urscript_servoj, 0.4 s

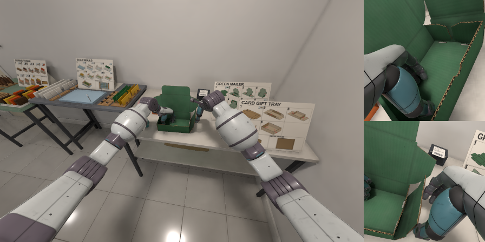R joints 66 20 -36 94 21 -81 52, 844 -61 905, 5 24 -97, 98 -19 0, 61, tips 21 17 153, 30 99 155, 6 99 155. L joints 68 25 -34 74 52 -66 -17, 875 154 803, -1 -1 -100, -79 62 0, 55, tips 21 -20 154, 30 -96 155, 6 -96 155. Torso joints 465. Base. Head 4 42. Camera 202 5 1432, 74 5 -67, 7 -100 0
servoj([1.1521, 0.3504, -0.6302, 1.6414, 0.3728, -1.4220, 0.9134]) # right
rq_move(123) # right
set_thumb([0.021, 0.017, 0.153]) # right
set_index([0.030, 0.099, 0.155]) # right
set_middle([0.006, 0.099, 0.155]) # right
servoj([1.1812, 0.4280, -0.5988, 1.2844, 0.8998, -1.1479, -0.2917]) # left
rq_move(136) # left
set_thumb([0.021, -0.020, 0.154]) # left
set_index([0.030, -0.096, 0.155]) # left
set_middle([0.006, -0.096, 0.155]) # left
set_torso([0.465])
set_base([0.000, 0.000, 0.0000])
set_head([0.0687, 0.7317])

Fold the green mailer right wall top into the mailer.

servoj([1.1244, 0.3105, -0.6889, 1.7344, 0.2512, -1.5602, 1.0144]) # right
rq_move(122) # right
set_thumb([0.022, 0.016, 0.153]) # right
set_index([0.031, 0.099, 0.155]) # right
servoj([1.1704, 0.4185, -0.6013, 1.2519, 0.9014, -1.1206, -0.3108]) # left
rq_move(135) # left
set_thumb([0.023, -0.024, 0.154]) # left
set_index([0.030, -0.097, 0.155]) # left
set_middle([0.006, -0.105, 0.157]) # left
set_torso([0.464])
set_base([0.000, 0.000, -0.0003])
